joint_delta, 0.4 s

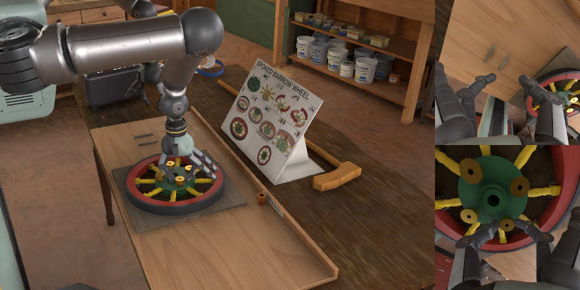R joints 99 16 -130 112 -53 -6 -154, 426 -91 840, 2 -2 -100, 91 -42 3, 24, tips 0 -23 145, 23 102 129, 0 19 147, -23 102 130. L joints 109 48 -126 118 -65 2 -84, 453 258 925, 0 -1 -100, 50 -86 1, 40, tips 0 29 145, 23 -103 129, 0 -28 146, -23 -103 129. Torso joints 775. Base. Camera 84 -1168 1587, 34 80 -49, 92 -40 0

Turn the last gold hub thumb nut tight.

R473522537498464484832482t500512496i500496504m500482493r500496503 L500500500501500500500501t500500500i500500500m500500500r500500500 B500500500
